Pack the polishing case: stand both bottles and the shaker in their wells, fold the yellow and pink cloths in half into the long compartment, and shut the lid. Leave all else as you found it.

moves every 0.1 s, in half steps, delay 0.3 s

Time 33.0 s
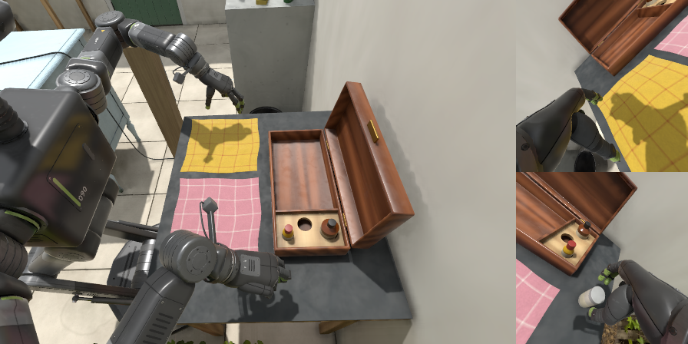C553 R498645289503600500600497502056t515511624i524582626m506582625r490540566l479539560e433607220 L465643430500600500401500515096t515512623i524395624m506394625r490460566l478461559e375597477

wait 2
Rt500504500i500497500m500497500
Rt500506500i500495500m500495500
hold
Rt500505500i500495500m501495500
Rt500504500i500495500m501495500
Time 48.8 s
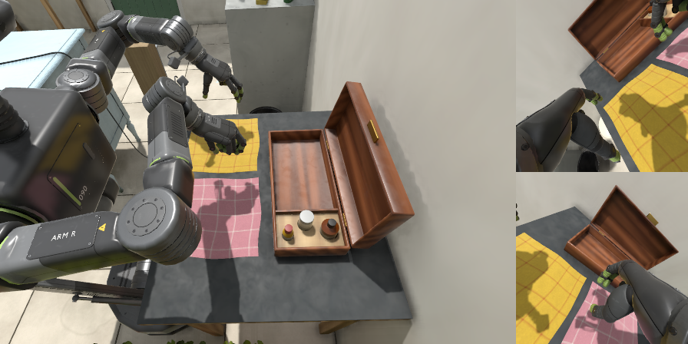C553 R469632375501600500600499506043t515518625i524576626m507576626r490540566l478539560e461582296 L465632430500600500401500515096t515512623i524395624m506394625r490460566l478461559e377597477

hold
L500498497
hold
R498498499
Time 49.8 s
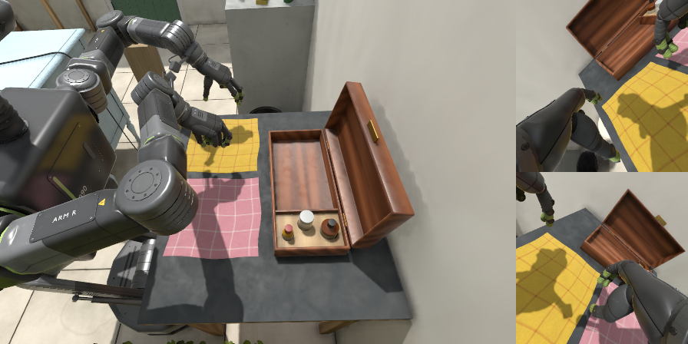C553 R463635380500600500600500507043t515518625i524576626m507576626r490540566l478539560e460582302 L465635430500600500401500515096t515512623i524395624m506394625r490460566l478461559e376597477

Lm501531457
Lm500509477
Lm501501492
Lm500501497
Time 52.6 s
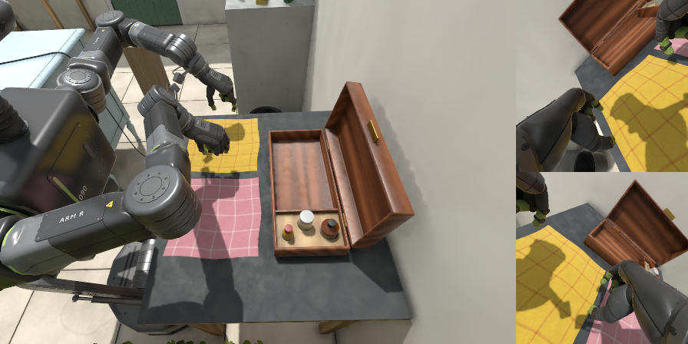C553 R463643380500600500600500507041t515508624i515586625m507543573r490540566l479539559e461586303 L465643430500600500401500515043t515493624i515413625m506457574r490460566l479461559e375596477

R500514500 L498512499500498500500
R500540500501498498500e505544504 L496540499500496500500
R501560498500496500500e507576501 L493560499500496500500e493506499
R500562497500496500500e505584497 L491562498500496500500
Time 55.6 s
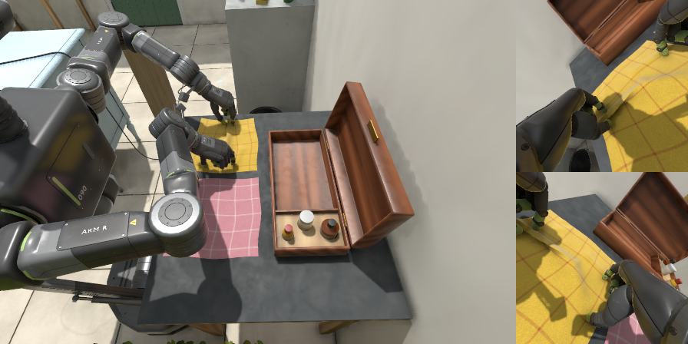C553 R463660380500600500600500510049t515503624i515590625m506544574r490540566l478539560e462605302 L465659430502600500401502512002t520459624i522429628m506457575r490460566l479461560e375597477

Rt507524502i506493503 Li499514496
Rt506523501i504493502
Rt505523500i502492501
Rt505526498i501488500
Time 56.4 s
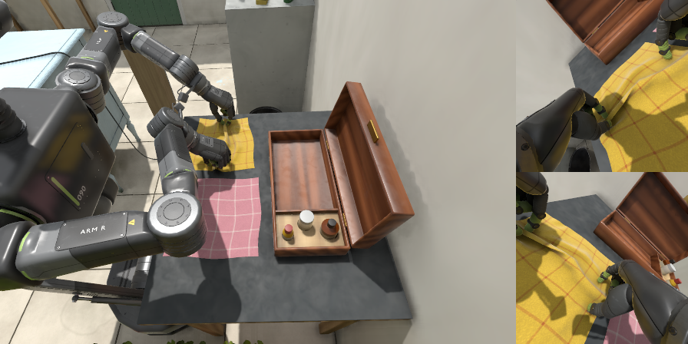C553 R462659380499600500599500510022t521521627i523574628m506544574r490540566l478539560e462605302 L464659430501600500401501511000t520460624i521442626m506457575r490460566l479461560e375597477

Ri499489498
Ri499490497
hold
hold
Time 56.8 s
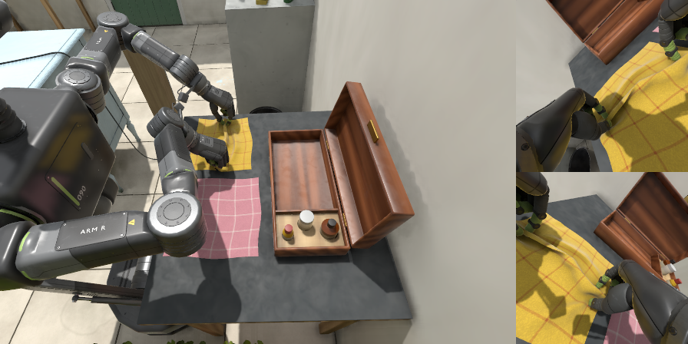C553 R462659380499600500599501510011t522526627i522561626m506544574r490540566l478539560e462605302 L464659430501600500401501511000t520460624i521442626m506457575r490460566l479461560e375597477

Ri500499500
hold
R507504498 L498500499
R507502498 L498498499
R507500498
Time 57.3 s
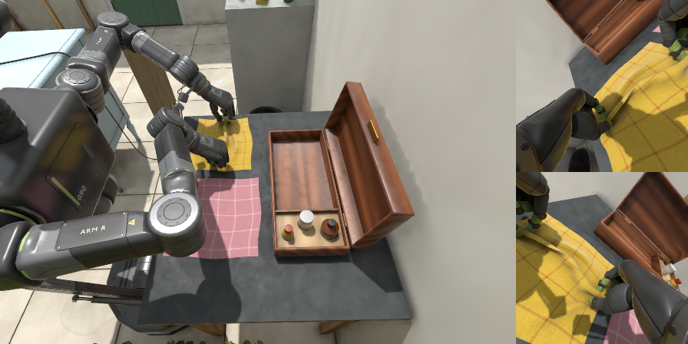C553 R462659381499600500599501510006t522527627i521552624m506544574r490540566l478539560e462605302 L464659430501600500401501511000t520460624i521442626m506457575r490460566l479461560e376597477

L500496500
Li500504499
R500496497
R500494497 L500494497
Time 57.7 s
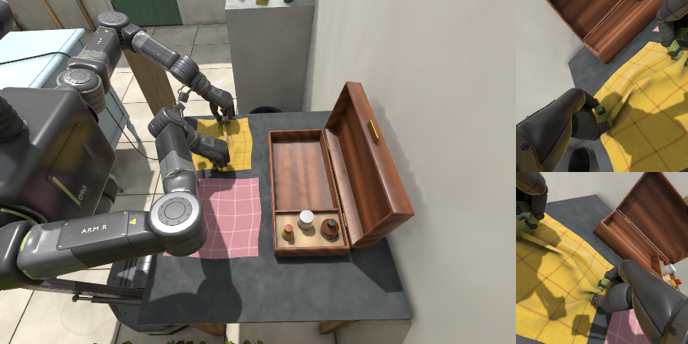C553 R463659381500600500600500510000t524537625i521553624m506544574r490540566l478539560e462605302 L464659430500600500401500511000t521461624i521445625m506457575r490460566l479461560e375597477

R500490497 L500488497
R498472499502500501500 L500472494498500499500
R499454502504500501500 L500454494497500500500
R499434504 L498436493496500502500
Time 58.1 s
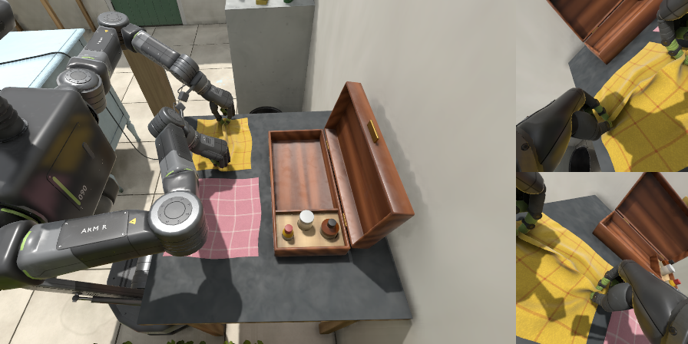C553 R463658380500600500600500510000t524538625i521553624m506544574r490540566l478539560e462605302 L464658430500600500401500511000t521461624i521446625m506457575r490460566l479461560e375597477

R499428504504500501500e500452503 L498428493496500502500
R499430502504500501500e499438502 L500430494496500502500
R499440502e496436502 L500442494497500500500
R498464499e496460502 L500466494497500500500
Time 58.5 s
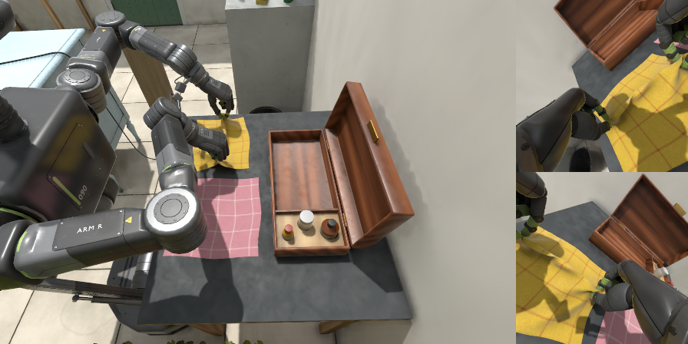C553 R463647381500600502600500510000t524538625i521553624m506544574r490540566l478539560e462598302 L464647429500600498401500511000t520461624i521446625m506456575r490460566l479461560e374597477

Re497484503
hold
hold
hold
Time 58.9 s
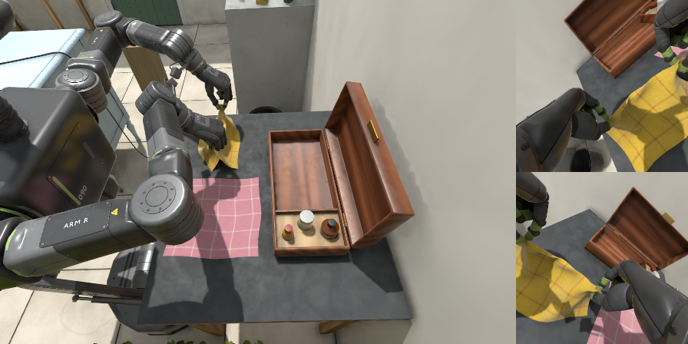C553 R463639382500600504600500510000t524538625i521553624m506544574r490540566l478539560e462590301 L464640428500600496401500511000t520461624i521446625m506456575r490460566l479461560e374596477

R498498499 L498496499
R498492499 L498490499
R500466497e494456498 L501464496
R508438491e488416487 L508438491
R525424471e487412466 L522426471
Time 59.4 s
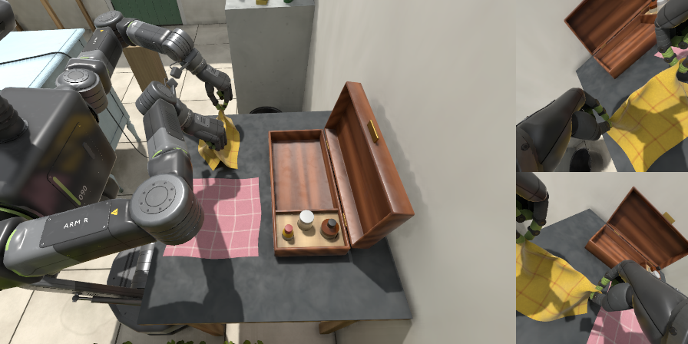C553 R463639382499600504600500510000t524538625i521553624m506544574r490540566l478539560e462590301 L464639429500600496401500511000t520461624i521446625m506456575r490460566l479461560e374597477

R541432451500498500500 L540432450
R562454430 L560454430502498501500
R574482416 L570482418
R581494411500498500500 L575494412500498500500e629508465
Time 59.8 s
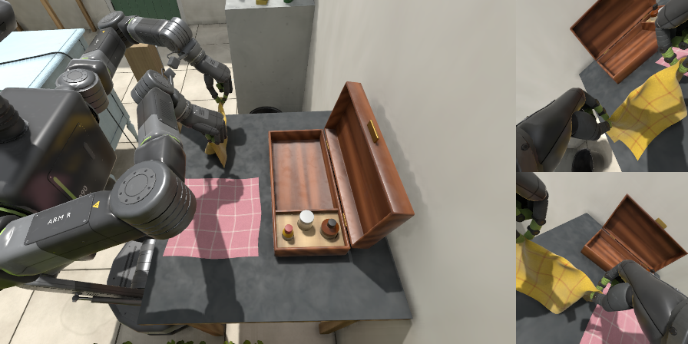C553 R466628379500600504600500510000t524538625i521553624m506544574r490540566l478539560e460575295 L466628426500600495401500511000t520461624i521446625m506457575r490460566l479461560e385597477

R580496413 L575496412e620502458
R575496414500498500500 L574496413501496498500e612496451
R571496416501498498500 L568496416e605500445
R561498428 L558496429e582500449
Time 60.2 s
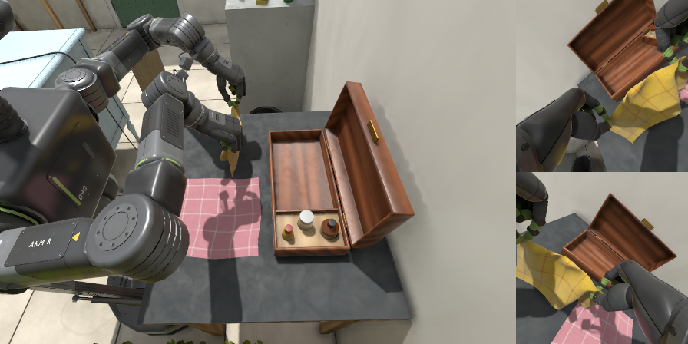C553 R484624361499600504599500511000t524538625i521553624m506544574r490540566l478539560e461577276 L483624408499600495401499510000t520461624i521446625m506456575r490460566l479461560e411599471

R544498445 L541498448
R522496471 L521496473
L503498490
hold
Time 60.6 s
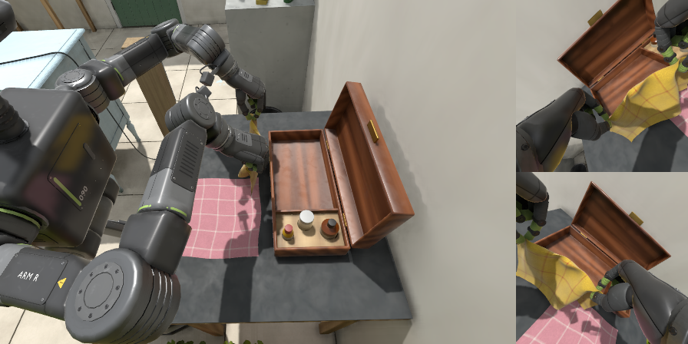C553 R495624348500600504599500512000t524538625i521553624m506544574r490540566l478539560e459579263 L494624395499600496400499509000t520461624i521446625m506456575r490460566l479461560e428598461

hold
hold
hold
R498498499500498500500
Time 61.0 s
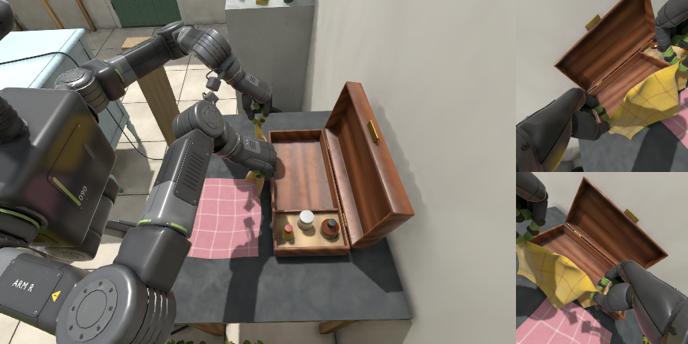C553 R497624346500600504599500512000t524538625i521553624m506544574r490540566l478539560e459579262 L496624393500600496400500508000t520461624i521446625m506457575r490460566l479461560e430598460

L497498497
hold
hold
hold
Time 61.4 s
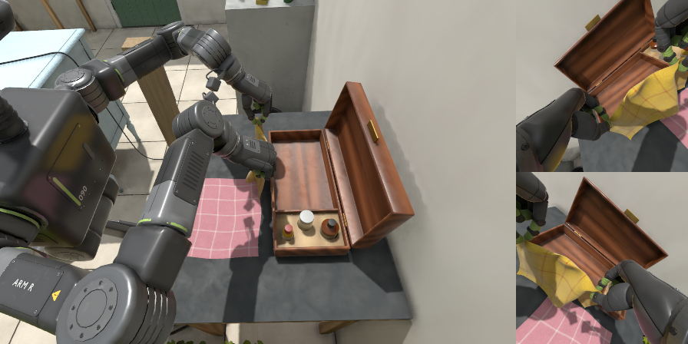C553 R497624346500600504599500513000t524538625i521553624m506544574r490540566l478539560e459579262 L496624393500600496400500508000t520461624i521446625m506456575r490460566l479461560e430598460

hold
hold
hold
hold
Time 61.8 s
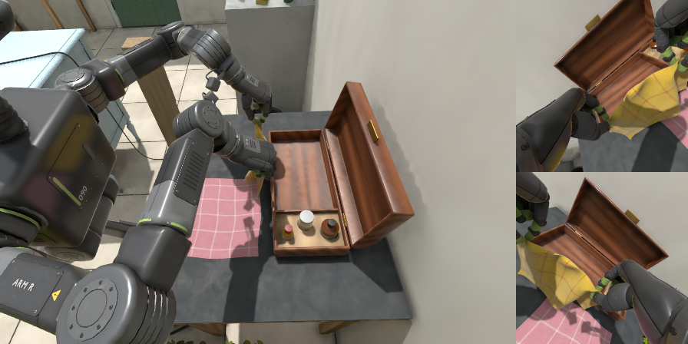C553 R497624346500600504599500513000t524538625i521553624m506544574r490540566l478539560e459579262 L496624393500600496400500508000t520461624i521446625m506456575r490460566l479461560e430598460

hold
hold
hold
R521508497500500497500 L523508498500498497500
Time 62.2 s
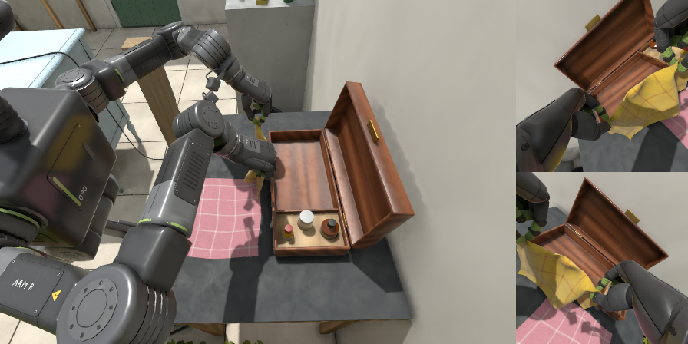C553 R497624346500600504599500513000t524538625i521553624m506544574r490540566l478539560e459579262 L496624393500600496400500508000t520461624i521446625m506456575r490460566l479461560e430598460

R547520498500500494500 L545518499500498494500
R566530496499502492500 L565528500499500492500
R571530497499502492500 L570530501501500490500
R566532496501500490500 L568534500501500490500
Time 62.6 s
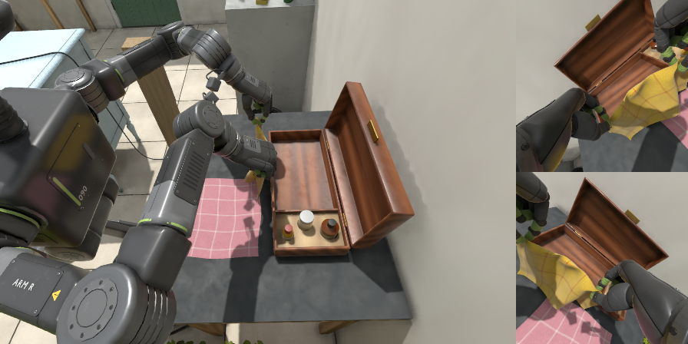C553 R500625346501600504599499513000t524538625i521553624m506544574r490540566l478539560e459581263 L499625393501600496400501508000t520461624i521446625m506456575r490460566l479461560e431600459

R564534496501500490500 L564534499501500490500
R558538494501500490500 L558536500501500490500
R554538496501500490500 L552538500502500488500e516516485
R548542496499500492500 L547542500501500490500
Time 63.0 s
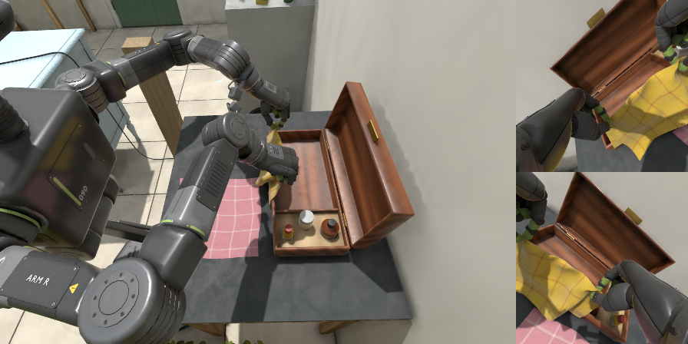C553 R514632346506600504599493513000t524538625i521553624m506544574r490540566l478539560e461586266 L513632394506600496401506508000t520461624i521446625m506456575r490460566l479461560e435604455

R544542498499500492500 L544542501501500490500
R542542497499500492500 L543542502502498491500
R542544497501500490500 L541542501502498491500
R542544497501502490500 L543542499501500493500
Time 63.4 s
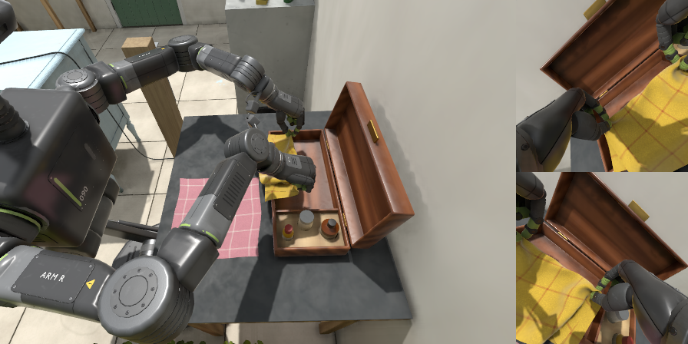C553 R525640346512599503598488513000t524538625i521553624m506544574r490540566l478539560e462592269 L524640394512599497401512508000t520461624i521446625m506456575r490460566l479461560e438607452

R539544497499502492500 L541544498499500492500
R537540497501500493500 L537540500499500492500
R531534498501500493500 L531534500501500493500
R518518497 L518518500
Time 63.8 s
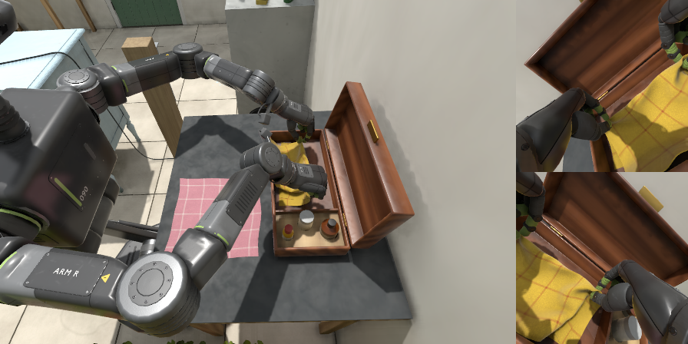C553 R534649346517598503598483512000t524538625i521553624m506544574r490540566l478539560e463598272 L533649395517599498402517508000t520461624i521446625m506456575r490460566l479461560e440612449

R505506497
hold
hold
L498498499
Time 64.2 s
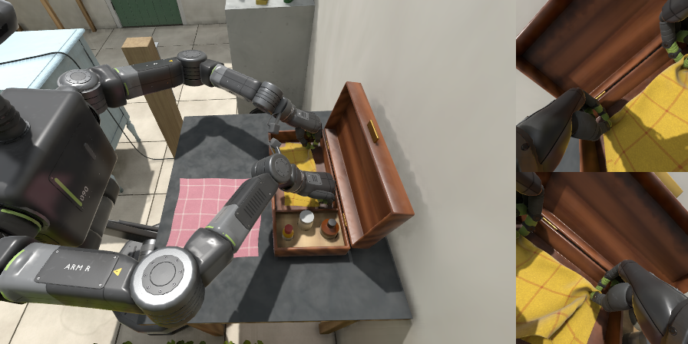C553 R540655346520598503597479512000t524538625i521553624m506544574r490540566l478539560e464601274 L539656395520598498402520508000t520461624i521446625m506456575r490460566l479461560e442615446

hold
Rt489496499i496504501 Lt494506500i496496501
Rt487489499i492513501 Lt493513500i492486501
Rt487485498i491517500 Lt494516499i492484500
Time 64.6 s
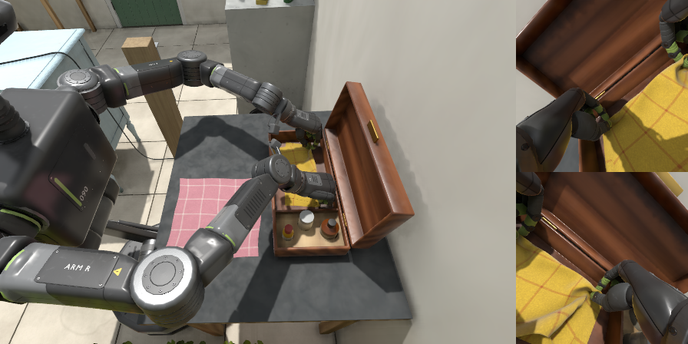C553 R540655346521598503597479512000t524538625i521553624m506544574r490540566l478539560e464601274 L539656395520598498402520508000t520461624i521446625m506456575r490460566l479461560e442615446

Rt497491500i496511500 Lt499509500i497490500
Rt502497500i500504500 Lt501502500i500497500
hold
hold
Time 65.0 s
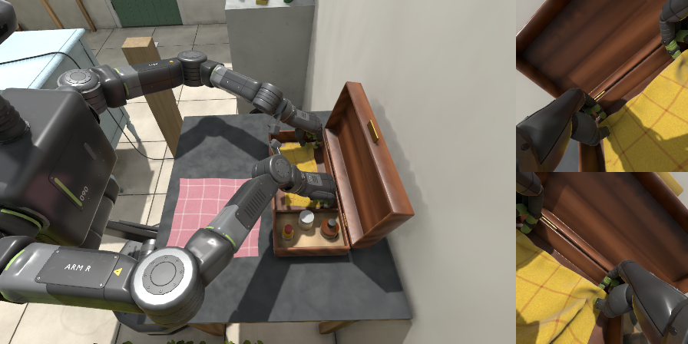C553 R540655346521598503597479512013t512527624i515566625m506544574r490540566l478539560e464601274 L539656395520598498402520508014t514474624i515433625m506456575r490460566l479461560e442615446

hold
hold
R498470499 L498464499
R498440499 L496434499500502500500e503468503
R495410496500500500500 L487422497502514501500e501458508
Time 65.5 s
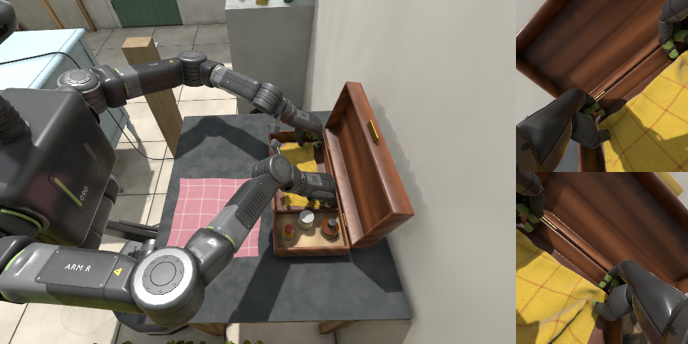C553 R540655346521598503597479512014t514526624i515568625m506544574r490540566l478539560e464601274 L539656395520598498402520508014t515474624i515432626m506456575r490460566l479461560e442615446

R487402491500500503500 L477438493505526507500
R464412477499500510500 L471462491505534510500
R445432463497500516500 L469478490505536512500
R427456451497500521500 L467492490505538512500
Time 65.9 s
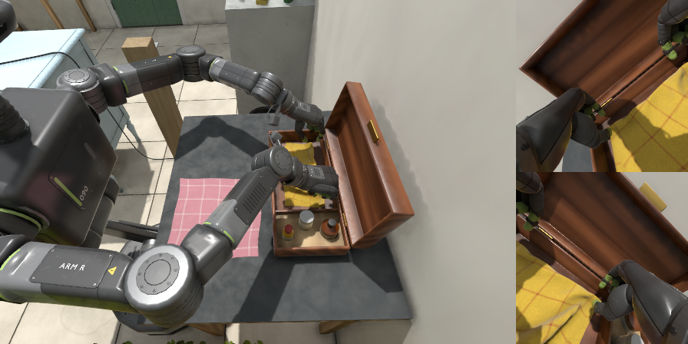C553 R540643346521598503597479512014t514526624i515568625m506544574r490540566l478539560e463593273 L537645395519598497403520514014t515474624i515432626m506456575r490460566l479461560e441608448

R419474447496500523500 L467492490505540510500
R430486453497498521500 L468492491505540510500
R446490465499498517500 L468492491505540512500
R470496480498500512500 L468492491505538512500
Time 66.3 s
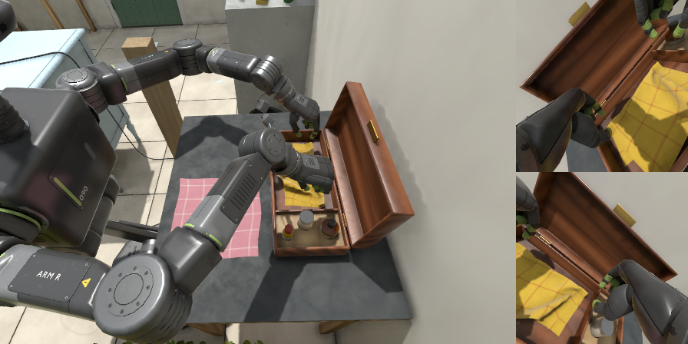C553 R526631337508600501599492512014t514526624i515568625m506544574r490540566l478539560e460586262 L530641393510599497410511541014t515474624i515432626m506456575r490460566l479461560e440606450

R487498491 L469494490505538510500
L471498491503540505500
L472502489502540504500
L475504489500540503500
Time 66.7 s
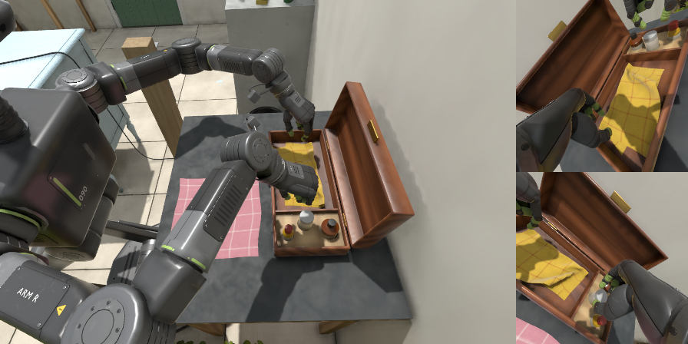C553 R519630332500600500599500513014t514526624i515568625m506544574r490540566l478539560e458584257 L524640391502600499423502564014t515474624i515432626m506456575r490460566l479461560e441606449

L476506488502540501500
L477508491500542500500e508504491
L477508491500540500500
L477508491500540500500
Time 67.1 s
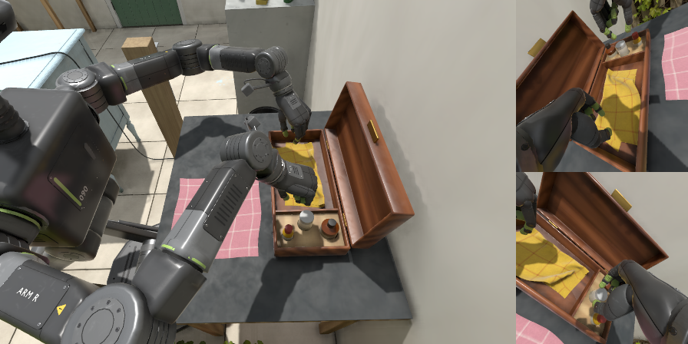C553 R519630332500600500599500513014t514526624i515568625m506544574r490540566l478539560e459584258 L520641390501600499441501581014t515474624i515432626m506456575r490460566l479461560e441608448

L478508489500540500500
L478508489500540500500
L478508489502540501500
L481506492502534501500
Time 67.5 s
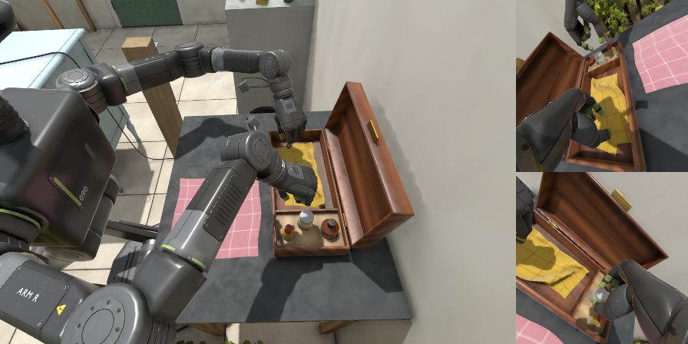C553 R519630332500600500599500513014t514526624i515568625m506544574r490540566l478539560e459584258 L515643388501600499469501595014t515474624i515432626m506456575r490460566l479461560e443609446

L485502493500524500500
L490500497500512500500
L494500498
L498498499500502500500
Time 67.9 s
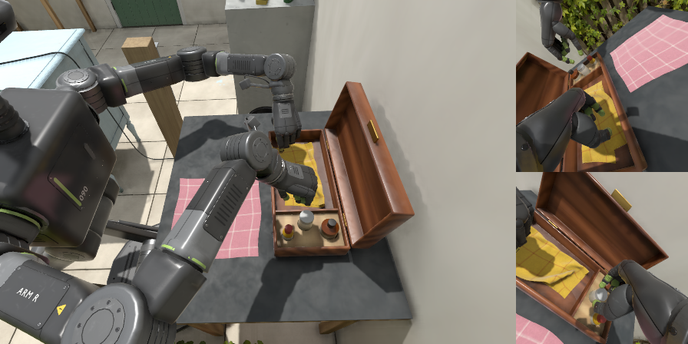C553 R519630332500600500599500513014t514526624i515568625m506544574r490540566l478539560e459584258 L512645386500600500492500600014t515474624i515432626m506456575r490460566l479461560e445610444

hold
hold
hold
L497520497t500505500i500495500
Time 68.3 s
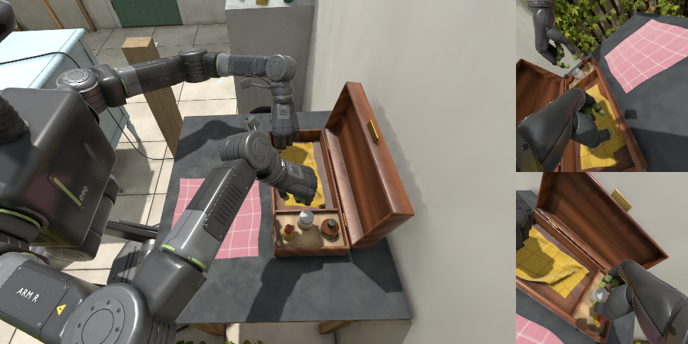C553 R519630332500600500599500513014t514526624i515568625m506544574r490540566l478539560e459584258 L511645386500600500494500600014t515474624i515432626m506456575r490460566l479461560e445610443

L497542497t500511500i500490500
L497550500t500511500i500489500
L498538499t500508500
L498526499
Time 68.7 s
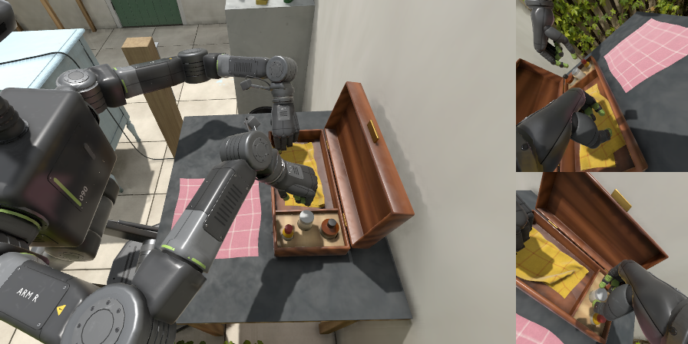C553 R519630332500600500599500513014t514526624i515568625m506544574r490540566l478539560e459584258 L511649386500600500494500600020t515478624i515428626m506456575r490460566l479461560e445612443

L497518497e500502500
L498514499
L498512499
L498508499
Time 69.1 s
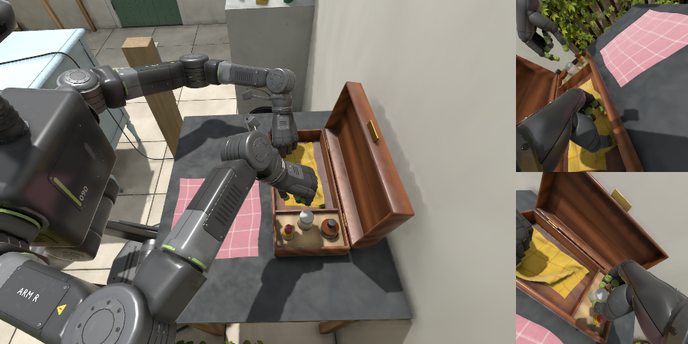C553 R519630332500600500599500513014t514526624i515568625m506544574r490540566l478539560e459584258 L511656386500600500494500600032t515485624i515421626m506456575r490460566l479461560e444615443

hold
hold
Lt501491500i505506500
R498498499 Lt501483501i505507502
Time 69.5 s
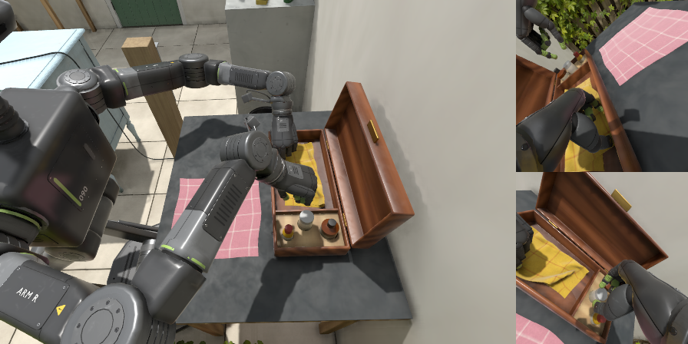C553 R519630332500600500599500513014t514526624i515568625m506544574r490540566l478539560e459584258 L511657386500600499494501600032t515486624i515421625m506456575r490460566l479461560e444615443

Lt501482501i505507502
Lt502480499i504507501
Lt502483498i503511500
Li502512499
Li501512499
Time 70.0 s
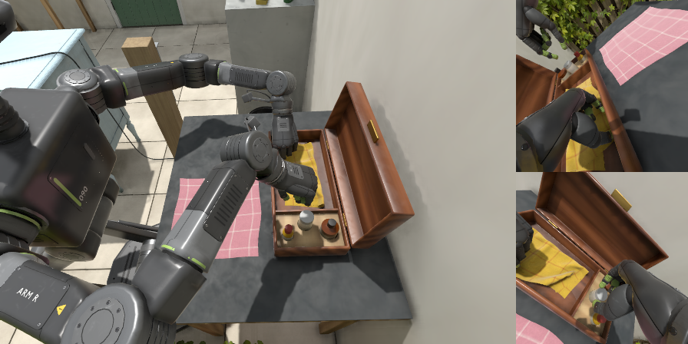C553 R519630332500600500599500513014t514526624i515568625m506544574r490540566l478539560e459584258 L512657386501600499494501600018t516474626i519424628m506456575r490460566l479461560e444615443

Li500513498
Li500513498
Li499513497
Li499513497
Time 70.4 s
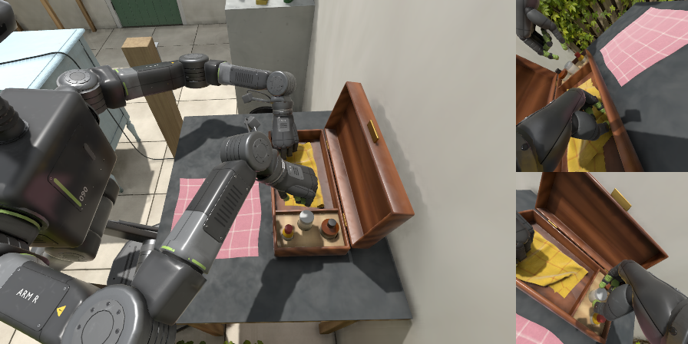C553 R519630332500600500599500513014t514526624i515568625m506544574r490540566l478539560e459584257 L512657385501600498494502600001t517460624i522430628m506456575r490460566l479461560e444615443

Li499513497
hold
hold
L498502506i500506498
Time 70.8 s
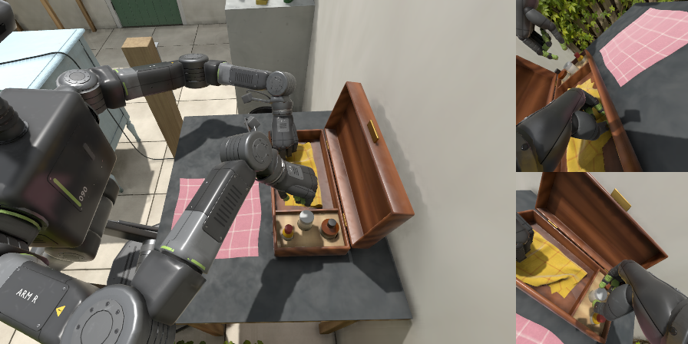C553 R519630332500600500599500513014t514526624i515568625m506544574r490540566l478539560e459584257 L511657385500600499494501600000t518459624i521440626m506456575r490460566l479461560e444615443

L498498506
hold
L497496503
L497496500
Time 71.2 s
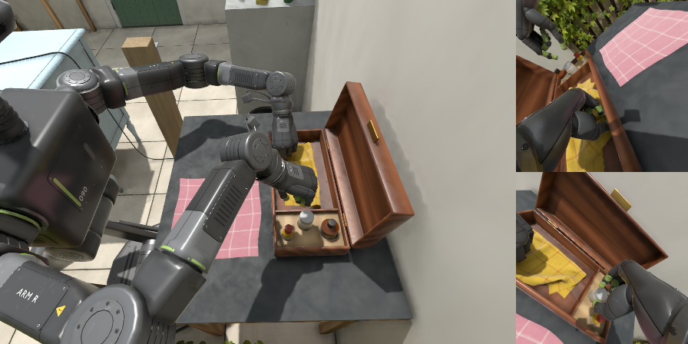C553 R519630332500600500599500513014t514526624i515568625m506544574r490540566l478539560e459584258 L511657386500600499494501600000t517460624i521444626m506456575r490460566l479461560e444615443

hold
L497494497
L498490499
L501484498
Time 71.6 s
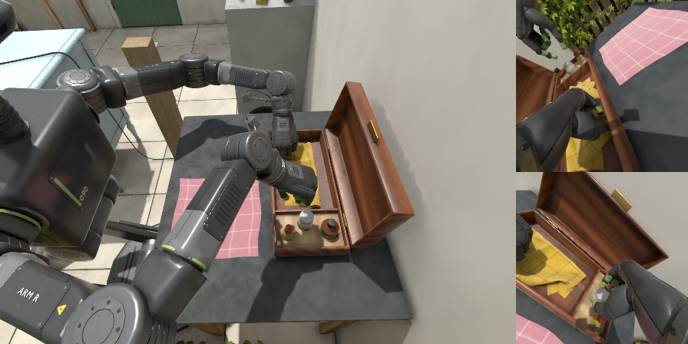C553 R519630332500600500599500513014t514526624i515568625m506544574r490540566l478539560e459584258 L511657386500600500494500600000t517461624i521445625m506456575r490460566l479461560e444615443

L504478498500498500500
L511470496500494500500
L517462499500492500500
L520462498500492500500
